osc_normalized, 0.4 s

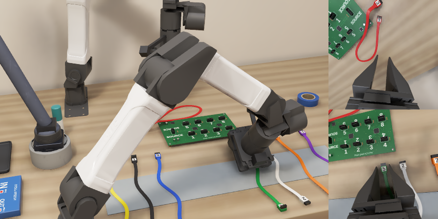R 460 -43 12, -7 59 -80, 99 12 -1, 28. L 304 179 99, -4 -1 -100, -67 75 2, 26. Camera 131 -959 630, 14 87 -48, 98 -17 -2

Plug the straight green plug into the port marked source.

[-0.030, -0.012, 0.038, -0.003, 0.019, 0.015, 0.25, 0.000, 0.000, 0.000, 0.000, 0.000, 0.000, 0.31]
